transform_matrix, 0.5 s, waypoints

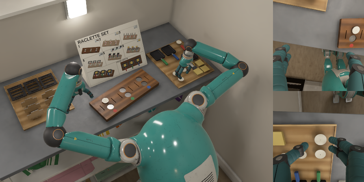R 352 -423 72, 1 0 -100, 4 100 0, 47, tips 0 -32 145, 12 31 146, -12 31 147. L 438 256 215, 0 0 -100, 0 -100 0, 126, tips 0 75 145, 12 -74 147, -12 -74 147. Base. Camera -447 658 1431, 48 -43 -76, -62 -78 4
right matrix: -0.999 0.042 0.007 0.352 0.042 0.999 0.003 -0.423 -0.007 0.003 -1.000 0.072; gripper: 0.047; thumb: 0.000 -0.032 0.145; index: 0.012 0.031 0.146; middle: -0.012 0.031 0.147
left matrix: 1.000 0.001 -0.001 0.438 0.001 -1.000 -0.001 0.256 -0.001 0.001 -1.000 0.215; gripper: 0.126; thumb: 0.000 0.075 0.145; index: 0.012 -0.074 0.147; middle: -0.012 -0.074 0.147
base: 0.000 0.000 0.000

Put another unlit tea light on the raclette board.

right matrix: -0.999 0.042 0.012 0.357 0.041 0.999 -0.005 -0.418 -0.012 -0.005 -1.000 0.030
